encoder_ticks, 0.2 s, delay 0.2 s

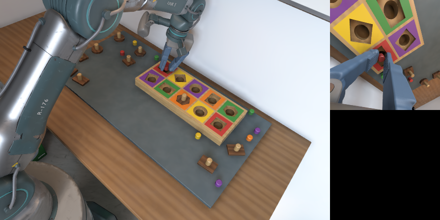R joints 11 41 76 10 71 -42, 646 -73 61, -10 18 -98, -45 87 21, 17. Torso joints 27. Base. Camera 17 -361 659, 58 24 -78, 48 -88 9
2168,2509,2908,2162,2860,1570,17,27,0,0,2048

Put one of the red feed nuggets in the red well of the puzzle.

2168,2509,2909,2162,2860,1570,20,27,0,0,2048
